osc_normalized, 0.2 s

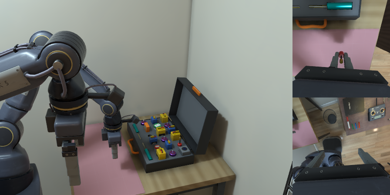R 365 -254 1255, 0 0 -100, 0 -100 0, 110. L 440 225 883, 0 0 -100, 7 -100 0, 17. Base. Camera 444 -771 1669, 10 87 -47, 99 -12 0

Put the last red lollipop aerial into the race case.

[0.002, 0.001, -0.001, 0.000, 0.000, 0.000, -1.00, 0.194, 0.194, 0.096, -0.002, -0.006, 0.031, 0.83, 0.000, 0.000, 0.000]
